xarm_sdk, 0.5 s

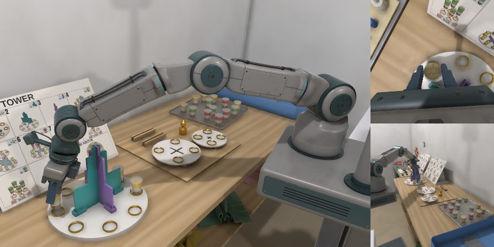R 636 507 77, 26 12 -96, 46 -89 2, 37. Camera 30 962 630, 41 -81 -43, -88 -47 6
arm.set_servo_cartesian([636.2, 506.9, 77.1, 179.0, -16.7, 27.8])
arm.set_gripper_position(285)

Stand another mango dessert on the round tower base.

arm.set_servo_cartesian([634.6, 506.7, 68.6, 179.0, -16.7, 27.7])
arm.set_gripper_position(242)
